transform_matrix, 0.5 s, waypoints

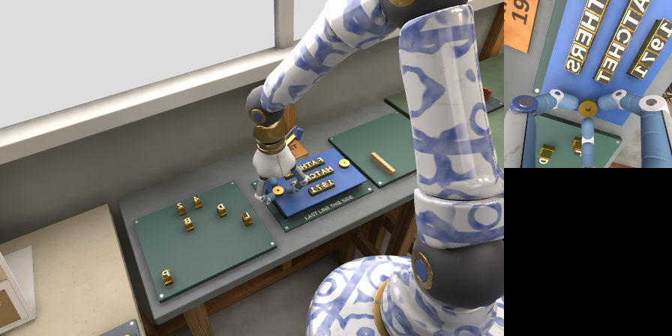R 433 -113 28, -4 -7 -100, -86 51 0, 31, tips 0 -23 133, 20 12 133, -20 11 132. Base. Camera 89 346 665, 49 -53 -69, -78 -63 -6
matrix: -0.513 -0.857 -0.043 0.433 -0.854 0.514 -0.075 -0.113 0.086 -0.002 -0.996 0.028; gripper: 0.031; thumb: 0.000 -0.023 0.133; index: 0.020 0.012 0.133; middle: -0.020 0.011 0.132
base: 0.000 0.000 0.000

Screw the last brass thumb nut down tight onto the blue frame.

matrix: -0.128 -0.991 -0.041 0.433 -0.989 0.131 -0.075 -0.113 0.080 0.031 -0.996 0.025; thumb: 0.000 -0.023 0.132; index: 0.020 0.012 0.132; middle: -0.020 0.012 0.132
